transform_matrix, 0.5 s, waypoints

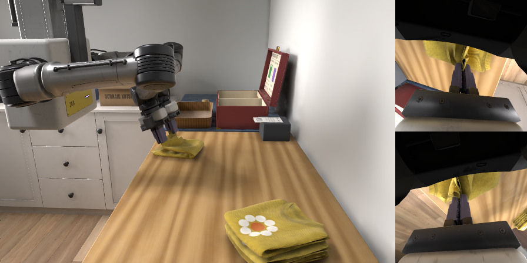R 367 15 63, 35 -9 -93, 91 -23 36, 3. L 393 117 63, 35 -9 -93, -91 22 -36, 4. Base. Camera 573 -1026 427, -7 95 -31, 100 7 -1
right matrix: 0.243 0.905 0.349 0.367 0.970 -0.226 -0.089 0.015 -0.002 0.360 -0.933 0.063; gripper: 0.003
left matrix: -0.240 -0.907 0.345 0.393 -0.971 0.224 -0.085 0.117 0.000 -0.356 -0.935 0.063; gripper: 0.004
base: 0.000 0.000 0.000

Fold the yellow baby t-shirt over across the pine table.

right matrix: 0.243 0.902 0.357 0.361 0.970 -0.226 -0.089 0.015 0.000 0.368 -0.930 0.050; gripper: 0.000
left matrix: -0.240 -0.903 0.356 0.387 -0.971 0.224 -0.085 0.119 -0.003 -0.366 -0.931 0.050; gripper: 0.006
